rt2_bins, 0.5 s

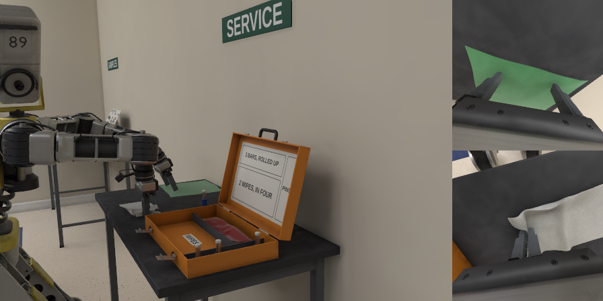R 414 20 13, 0 6 -100, 0 100 6, 5. L 605 321 23, 38 0 -93, 0 100 0, 101. Base. Camera 64 -1391 450, 42 89 -16, 90 -43 -3

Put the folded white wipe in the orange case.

0 128 129 137 124 128 129 255 128 128 128 128 128 128 21 128 128 128
